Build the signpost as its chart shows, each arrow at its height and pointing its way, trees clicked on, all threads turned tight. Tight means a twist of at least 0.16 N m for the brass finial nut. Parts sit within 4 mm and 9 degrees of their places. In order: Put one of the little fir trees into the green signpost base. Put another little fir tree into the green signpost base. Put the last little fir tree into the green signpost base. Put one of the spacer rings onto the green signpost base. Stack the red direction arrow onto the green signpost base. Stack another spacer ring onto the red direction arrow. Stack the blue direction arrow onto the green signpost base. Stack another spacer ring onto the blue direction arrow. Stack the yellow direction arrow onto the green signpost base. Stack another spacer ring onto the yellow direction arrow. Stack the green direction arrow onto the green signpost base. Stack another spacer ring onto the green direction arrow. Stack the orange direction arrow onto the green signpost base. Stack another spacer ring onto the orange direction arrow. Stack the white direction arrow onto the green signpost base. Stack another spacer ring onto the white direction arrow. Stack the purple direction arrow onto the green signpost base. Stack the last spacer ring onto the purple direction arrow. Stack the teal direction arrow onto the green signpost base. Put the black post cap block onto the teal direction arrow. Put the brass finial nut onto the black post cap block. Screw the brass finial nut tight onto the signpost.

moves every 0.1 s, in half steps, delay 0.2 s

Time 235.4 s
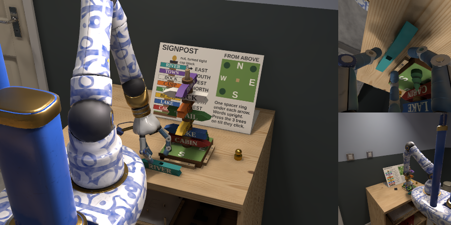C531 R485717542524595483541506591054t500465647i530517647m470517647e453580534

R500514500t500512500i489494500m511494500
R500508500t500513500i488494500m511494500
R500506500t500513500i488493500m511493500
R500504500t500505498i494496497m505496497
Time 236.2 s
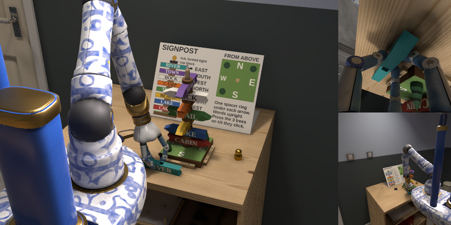C531 R485724542524596483540506591025t500476648i515512646m485511646e452585539

R501500498t500526486i492481491m508482492
Rm507481492
R500500500498500499500i493480491
Ri485484486m514485487
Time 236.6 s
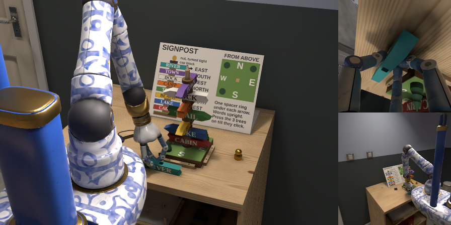C531 R485724542524596483540506591016t500477646i506511641m494511641e452585539

hold
R500496500
R500482500
R498464499502502501500
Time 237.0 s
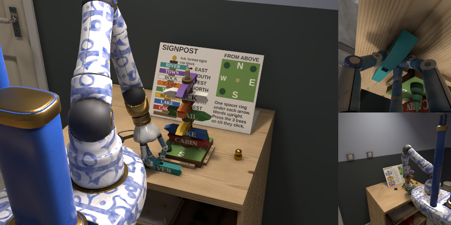C531 R485724542525595482540507591016t500477646i506511642m494511641e452586540

R494436499504512500500
R489412503510526499500
R484410505514544499500
R480418507520562502500
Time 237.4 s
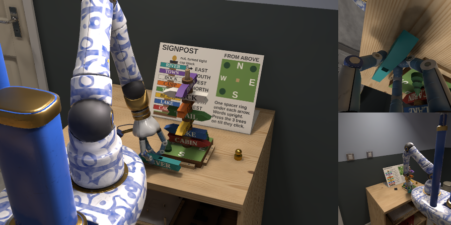C531 R484716543524596483544505590016t500477646i506511641m495511641e453578533

R481422510521570503500
R485424510519570504500
R490422510518572505500
R492420509517572507500
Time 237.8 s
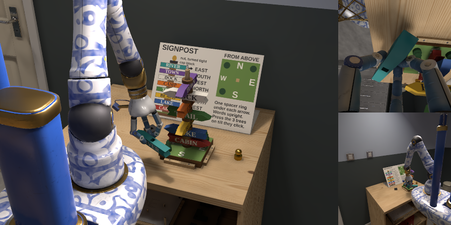C531 R480697544517598489577494564016t500477646i506511641m495511641e452565514

R500420509514574508500
R505420507511572509500
R509420508511572509500
R515422506510574510500
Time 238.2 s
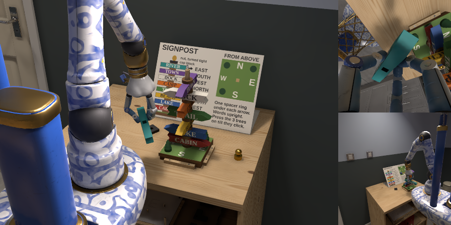C531 R478679546508600495599493513016t500477646i506511641m495511641e453558497

R519422506508574511500
R524424507505572512500
R528424507504572514500
R532426504504572514500
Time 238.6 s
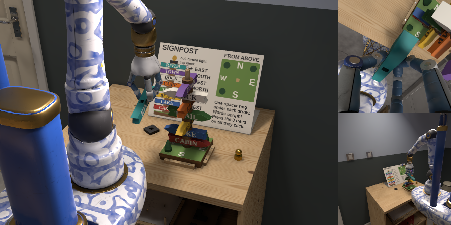C531 R480662548499600501591502459016t500477646i506511641m495511641e455555484

R536430504503570515500
R543432506500572516500
R553440504497572517500
R557448505496570519500
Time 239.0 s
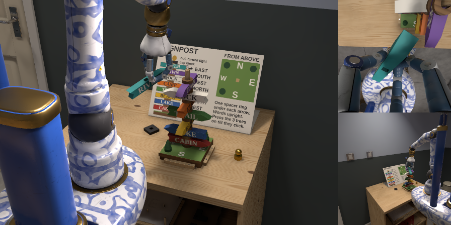C531 R487645549490599507555512418016t500477646i506511641m495511641e456555478

R566456505495570520500
R573466504494568522500
R577478506494564519500
R576490508493554517500
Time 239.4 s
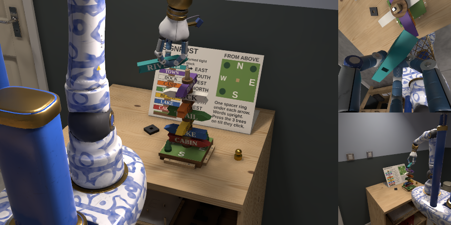C531 R499633551481597513503514401016t500477646i506511641m495511641e458555483

R560502508497532510500
R541510509500512504500
R519508504
hold
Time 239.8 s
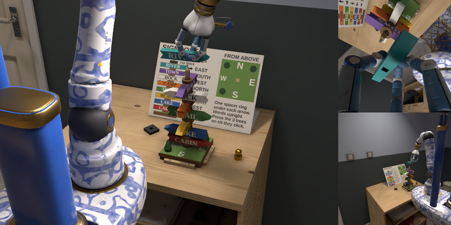C531 R515630553475595518463507407016t500477646i506511641m495511641e463558496

hold
hold
R501506514
R500514528e501510531
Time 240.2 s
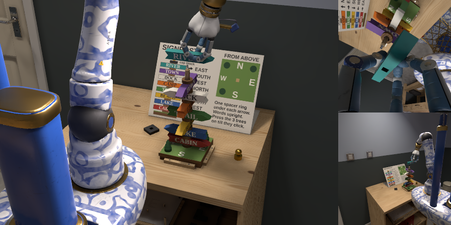C531 R517631553474595518463507408016t500477646i506511641m495511641e465559499

R500522532499500502500e503512536
R500526528
R502528517
R501532507
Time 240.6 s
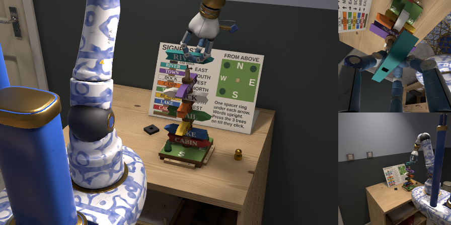C531 R517634558474595517463507407016t500477646i506511641m495511641e465561504

R501532503
R500536500
R500540500
R500540500t500520491i488489491m512489491
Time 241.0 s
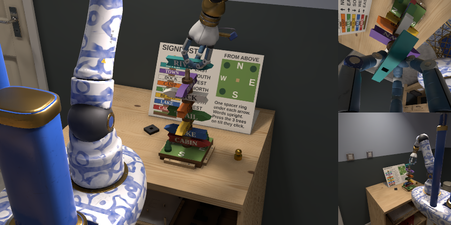C531 R517641560473595517463507407016t500477646i506511641m495511641e467563508

R500532500t500507497i496496497m504496497
R501522498t500499500i501500500m499500500
R501510498t500499500i501500500m499500500
R500502500t500499500i501501500m499501500
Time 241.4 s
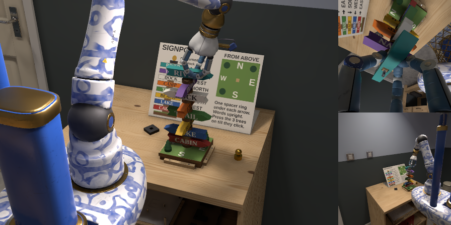C531 R517650560473595518463507408016t500477646i506511642m495511641e468564510

Rt500498500i502501500m498501500
Rt500495499i508503501m492503501
Rt500488499i517506503m482507503
Rt500490500i519505504m480505504
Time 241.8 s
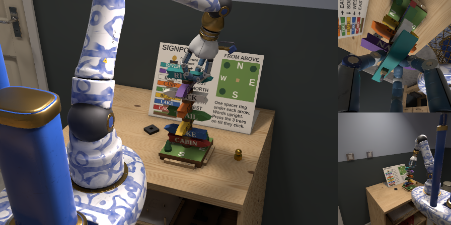C531 R517651560474595518462507408021t500474647i508512642m493512642e468564510

Rt500495500i515503503
Rm491501502
R501498498t500501500i505501501
R504484497
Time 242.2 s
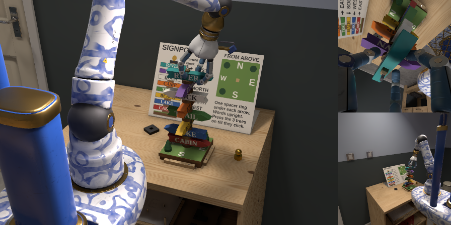C531 R517651560474595518462507408050t500463646i526517646m474517645e468564510

R506468494
R501452494
R493442501t500497500i503501500m496502500
R479438518498496499500t500494500i505503500m494503500
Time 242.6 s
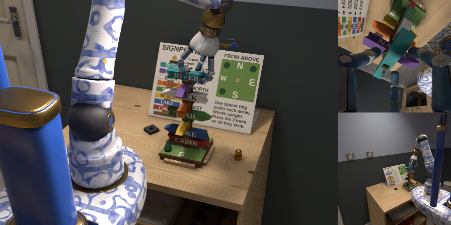C531 R518647560474595518463507408055t500464646i531518647m470518646e468564509

R462444538499490497500
R451460558501482494500
R447482569503476490500
R444506579501472489500
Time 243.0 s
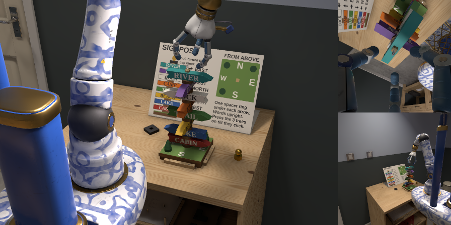C531 R514634563474595516466507406065t500459646i534520647m465520646e464562506

R445528581501472489500
R448548581502470488500
R452560574502470488500
R457570565501470489500
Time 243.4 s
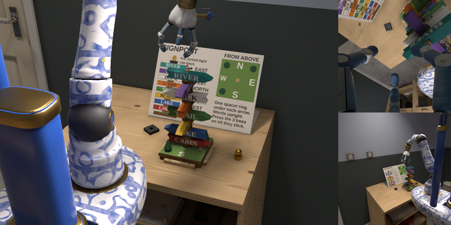C531 R502635580479597512486510401067t500458646i535521647m464521646e461564512

R458578559501470489500
R461586549501470489500
R463590541501470489500
R466596531499470490500
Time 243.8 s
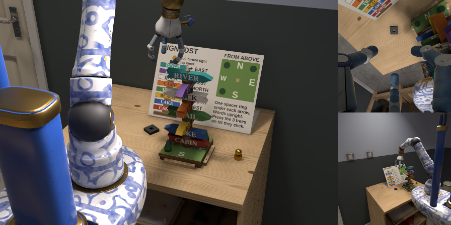C531 R492650594485599508510510401067t500458646i535521647m464521646e457570523

R468600524499470490500
R469602515499470490500
R471602507499470490500
R474604501499470490500
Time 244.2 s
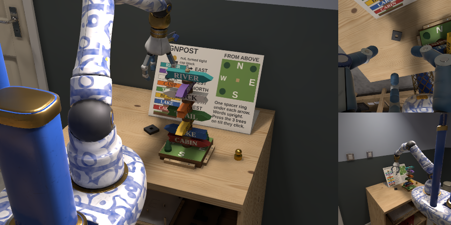C531 R484672602491599504533507406067t500458646i535521647m464521646e454578533

R475602500498470492500
R479600497498476495500
R484596496498484495500
R490572497499492497500
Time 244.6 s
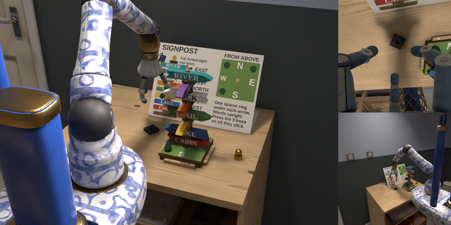C531 R478694603497600500554502416067t500458646i535521647m464521646e451586541

R497544498
R501520498
hold
R500500500
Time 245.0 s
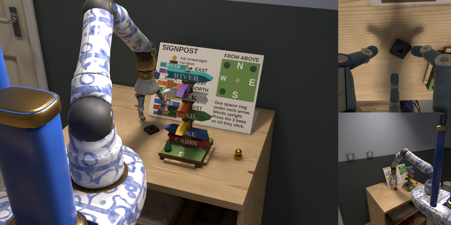C531 R475711602499600499560500420067t500458646i535521647m464521646e451594546

hold
R500502500
R500512500
R500526500
R500540500
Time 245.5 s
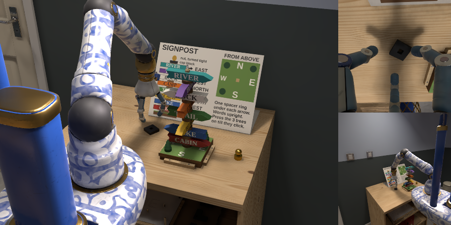C531 R476712602499600500560500420067t500458646i535521647m464521646e451595546

R500546500
R501542498
R500534500t500502500i498498500m502499500
R500522500t500508500i493495500m507496500
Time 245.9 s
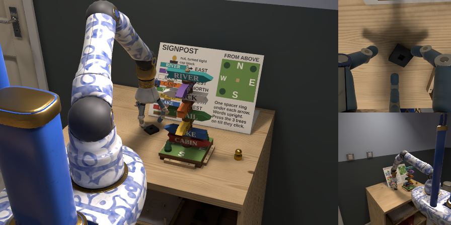C531 R476720602499600499560500420067t500458646i535521647m464521646e452600549

R500514500t500511500i490494500m510494500
Rt500508500i494497500m507496500
Rt500503499i495497498m504497499
Rt500505498i490494496m508496497
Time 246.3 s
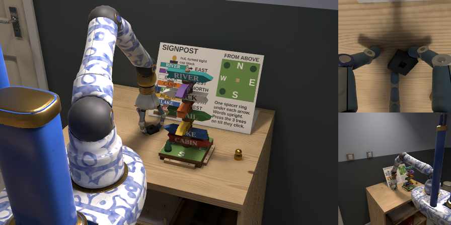C531 R476725602499600499560500420054t500465646i530517647m469518646e452604551

Rt500508497i485492495m513493495
hold
Ri487496496
hold
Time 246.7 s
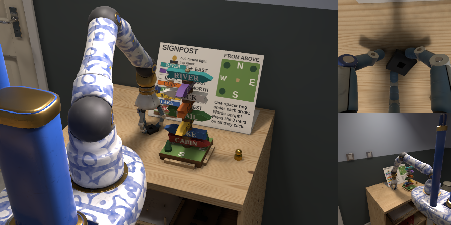C531 R476726602499600499560500420043t500472644i527513645m472514645e452604551

hold
hold
hold
R501484498
R501464498
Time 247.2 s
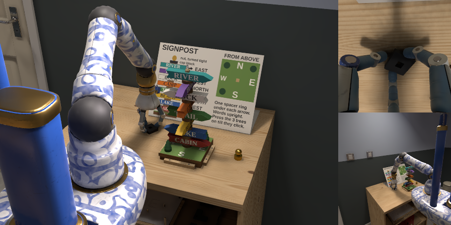C531 R476725602499600500560500420039t500476643i526511645m471512645e453604551

R500436496
R502414492
R504404489500508500500
R508398486500520500500
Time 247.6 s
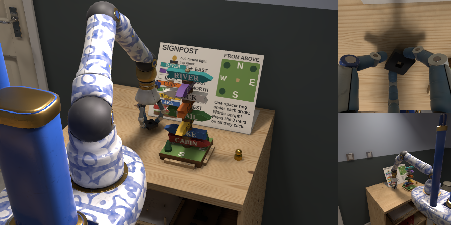C531 R476718602499600500560501420039t500476643i526511645m471512645e452598548

R510398483497528501500
R510398483497532501500
R512398484497532501500
R512398484497532501500
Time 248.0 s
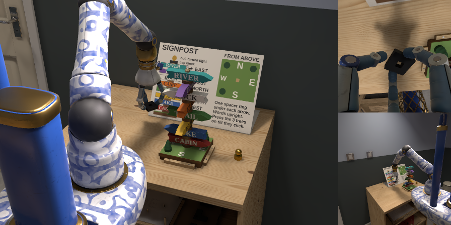C531 R477696599499600500550501413039t500476643i526511645m472512645e449585539

R516398484497534501500
R518398485497534501500
R523396483497534501500
R525400480497532501500
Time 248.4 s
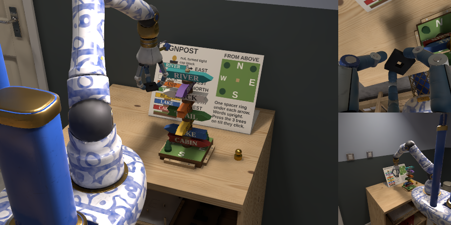C531 R480673595498600500527501404039t500476643i527511645m472512645e448575530

R533404475496532500500
R537412466496532500500
R543420456497534501500
R550426443497534501500
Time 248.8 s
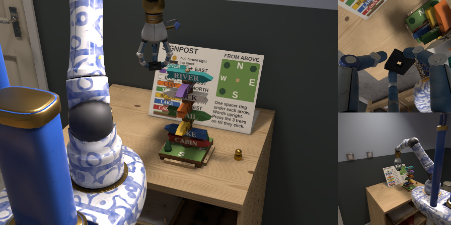C531 R486651591498600499503499400039t500476643i527511645m472512645e448569522

R557438436497534501500
R560452430497532501500
R559466428497526501500
R553480434498520499500
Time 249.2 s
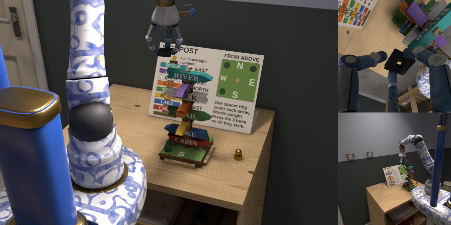C531 R496635579497600499477499403039t500476643i527511645m472512645e451564513

R539494451
R524506470
R512506486
R505502496
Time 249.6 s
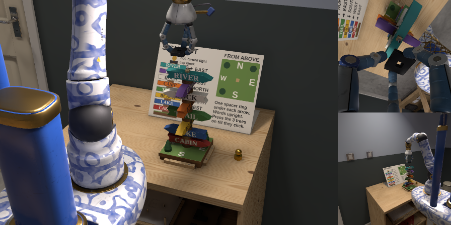C531 R507631565497600499463498407039t500476643i527511645m472512645e455561506

hold
hold
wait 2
R508508507497500501500
R515518513
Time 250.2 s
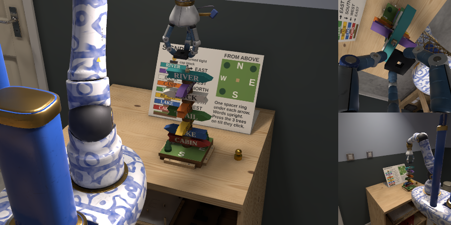C531 R509631564498600498463498407039t500476643i527511645m472512645e455560505

R519526515
R516528512498502499500
R510532506
R505534503500500500500
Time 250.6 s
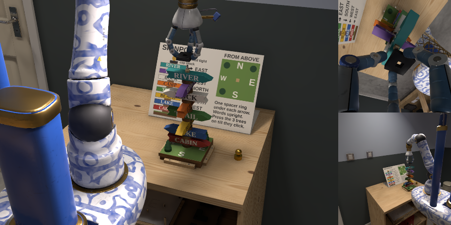C531 R512635566497600497463496407039t500476643i527511645m472512645e456563510

R502536501
R500534500i489497497m512497497
R500524500t500496501i493500498m508499498
R500512500t500490503i501504501m500504501
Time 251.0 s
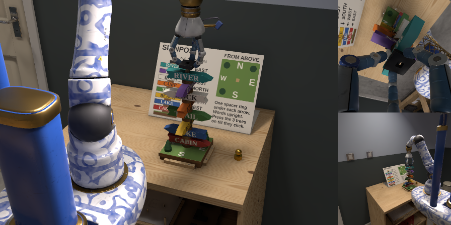C531 R513643567497600496463495407039t500476643i527511645m472512645e457565514

Rt500486503i507508501m495507501
Rt500489502i507508501m494507501
Ri507508501m495507501
Ri506506501m496506501
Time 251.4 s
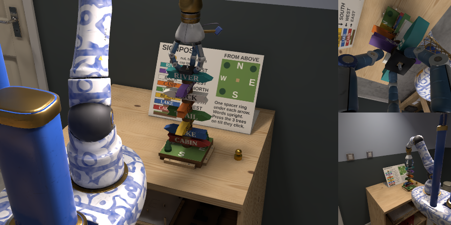C531 R513646567497600496463495407049t500467646i529513646m470514646e457565515

Ri504505501
hold
hold
R500486500
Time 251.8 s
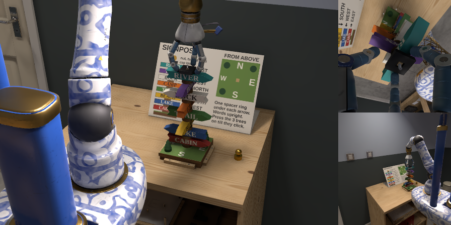C531 R513646567497600496463495407063t500462646i535521646m466521647e457565515

R503472499m499501500
R511462497i499498500m501499500
R523460492500498500500t500502501i498497500m502497500
R547470483500488500500t500504501i493494500m507494500
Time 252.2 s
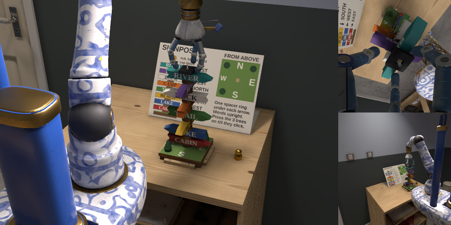C531 R513643567497600496463496407066t500462646i536523647m465522647e457565514

R569486472500474500500t500505500i490494500m509494500
R589504465502458501500t500506500i495497500m505497500
R599522464503444502500t500502499
R599544462502434501500t500509498i491495497m509495497
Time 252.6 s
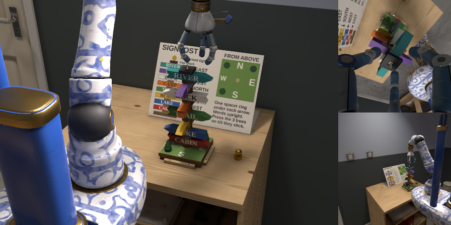C531 R523637563497600496472496404054t500465647i531518647m470517647e462565515

R592562467503432499500t500502500i498499500m502499500
R576580474503434499500t500507498i491495497m508495497
R561594482503434499500t500498501i502501501m497501501
R544606491504434500500
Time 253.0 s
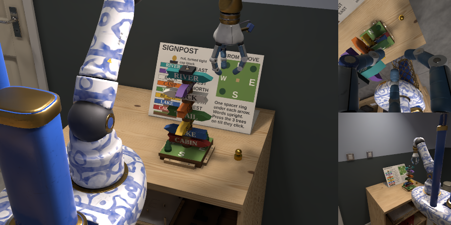C531 R544646556497600497519498402039t500472646i524514646m477514646e475571518

R530614496504432500500
R516614500504434497500
R508616502504434497500
R503616506504434497500
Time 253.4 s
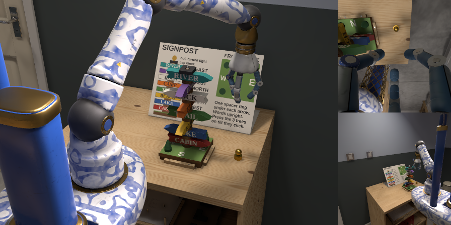C531 R555668553497600499564501423042t500471647i525515646m475514646e487578521

R501616507503436499500
R499610506501450498500
R497596505502470497500
R496572503503486499500
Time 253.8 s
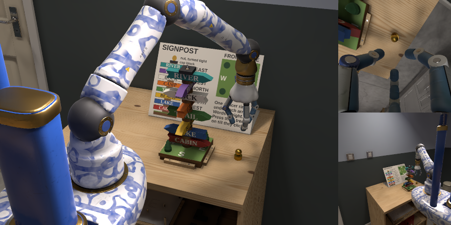C531 R557694553498600499593502463043t500470647i525515647m474514647e496587524

R497546501
R497520501501500498500
R497506501
R500500500
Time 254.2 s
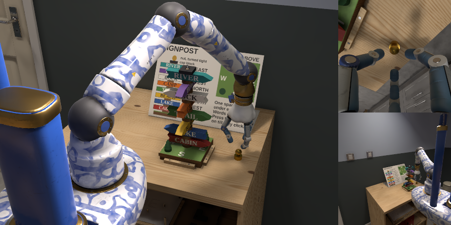C531 R556711554498600500597502476043t500470647i525515647m474514647e501595526

hold
R500502500
R500512500
R500526500
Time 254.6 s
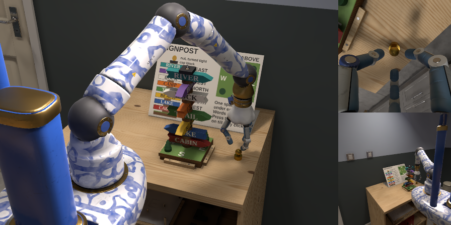C531 R556711554499600500597501476043t500470647i525515647m474514647e501595526

R500540500
R500546500
R500542500
R500534500t500503500i498499500m503499500
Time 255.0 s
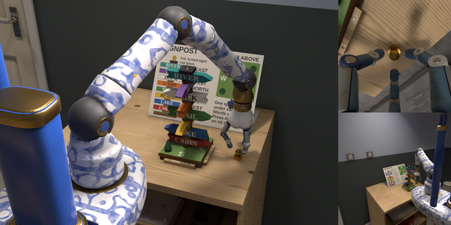C531 R556717554499600500597501476043t500470647i525515647m474514647e503599528

R500522500t500509500i493496500m507496500
R498514499t500504500i498498500m503499500
Rt500505498i493496498m506497498
Rt500502500i498499500m502499500
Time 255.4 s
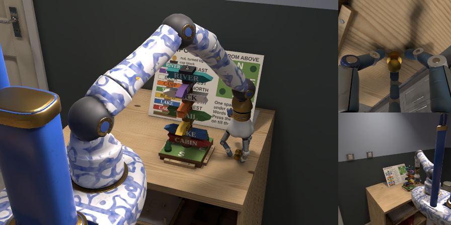C531 R556725554499600500597501476038t500474647i524514647m476513647e505604529

Rt500504500i496498500m504498500
Rt500503501i497498501
Rt500501500i499499500m501499500
Rt500504498i494497497m506497497
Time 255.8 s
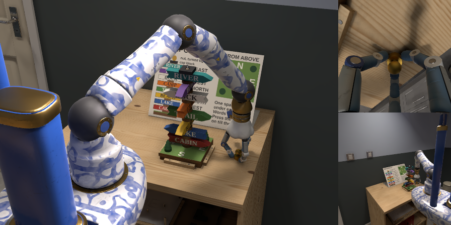C531 R556725554499600500597501476028t500479646i519511646m481511646e505604529

Rt500509496i489494495m511494495
Rt500511495i487492493m514492493
hold
hold
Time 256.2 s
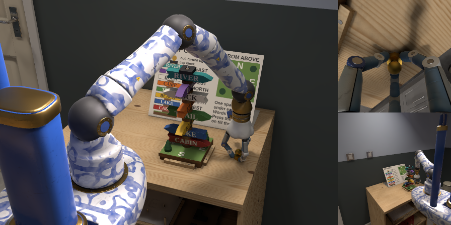C531 R556725554499600500597501476022t500481646i516510646m483510646e505604529

R500484500t500511495i487493493
R500466500i487492493m513492493
R499436502
R496410503500494500500
R494396506499474502500
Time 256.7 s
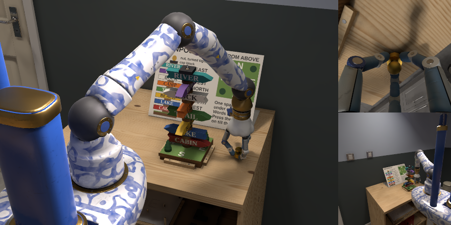C531 R556722554499600500597501476021t500481646i516509646m484510645e504602528

R494388510499452502500
R493386512499440502500
R490382513499432502500
R488384514499430502500
